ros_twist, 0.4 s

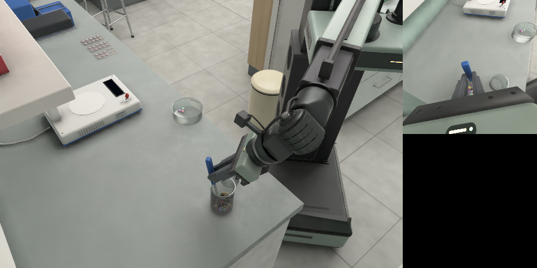R 619 -387 135, -14 -61 -78, -98 22 0, 15. Camera 1092 -348 767, -68 -11 -72, -14 99 -1

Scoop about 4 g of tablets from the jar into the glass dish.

twist: {linear: {x: -0.001, y: 0.005, z: -0.005}, angular: {x: 0.03, y: -0.02, z: 0.00}}
gripper: {position: 0.000}
